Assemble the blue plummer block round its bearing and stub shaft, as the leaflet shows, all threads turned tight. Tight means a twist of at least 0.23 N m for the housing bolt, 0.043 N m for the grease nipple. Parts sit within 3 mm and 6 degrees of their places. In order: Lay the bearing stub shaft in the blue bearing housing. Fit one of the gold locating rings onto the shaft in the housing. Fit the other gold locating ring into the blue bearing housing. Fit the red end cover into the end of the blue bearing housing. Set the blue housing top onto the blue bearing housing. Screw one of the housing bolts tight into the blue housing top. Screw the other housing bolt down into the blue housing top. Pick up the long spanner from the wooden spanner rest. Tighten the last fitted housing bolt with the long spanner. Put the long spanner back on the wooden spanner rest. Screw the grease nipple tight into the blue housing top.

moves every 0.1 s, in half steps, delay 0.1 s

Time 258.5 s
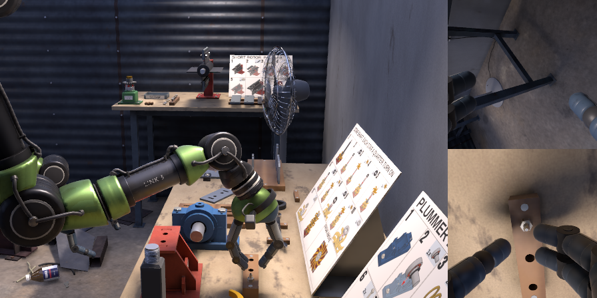C515 R512619476500600500400500507020t500482645i512518646m488518647e417580445 L414648561564571532439571464080t500550645i512452646m488452646e314564525

Re491446496 L498442500e500444500
Re493444496 L498440500e500442500
Re492444498 L498438500e500440500
Re494442499 L498436500e498440500
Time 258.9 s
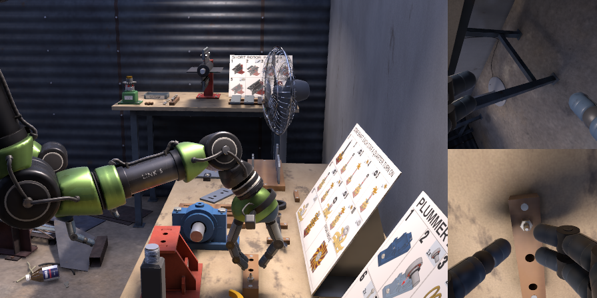C515 R512619476500600500400500507020t500482645i512518646m488518647e416572444 L414640561563571532439571464080t500550645i512452646m488452646e313556525

Re496442499 L498436500e498440500
Re496442499 L498436500e498440500
Re498442500 L498436500e498440501
Re500442500 L500438500e500442502
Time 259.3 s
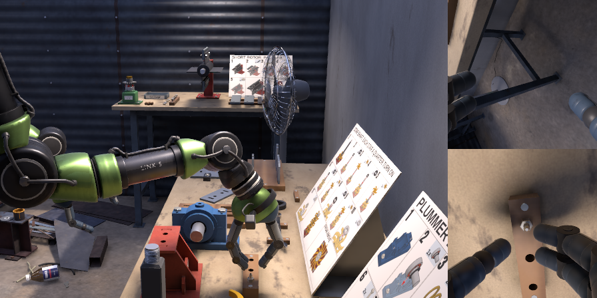C515 R512620476500600500400500507020t500482645i512518646m488518647e415563444 L414630561564571532439571464080t500550645i512452646m488452646e313547525

Re502442500 L500440500e500442502
Re504442501 L500440500e500442500
R498498500e504442501 L498440500e500442500
Re505442503 L498442500e500442500
